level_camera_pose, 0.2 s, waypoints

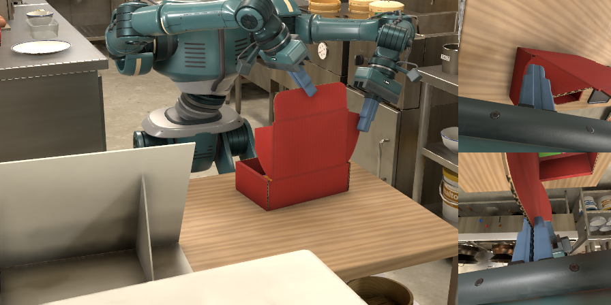R 166 424 1468, 56 81 18, -48 14 87, 2. L 301 531 1541, -32 86 -39, -77 -48 -42, 0. Base. Camera 680, 0 36 93, 100 0 0
R541606617556581518452514587002 L575633635468586461423452458000 B500500500

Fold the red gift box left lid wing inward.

R542606617556581517453514587000 L568632639472589463421457456000
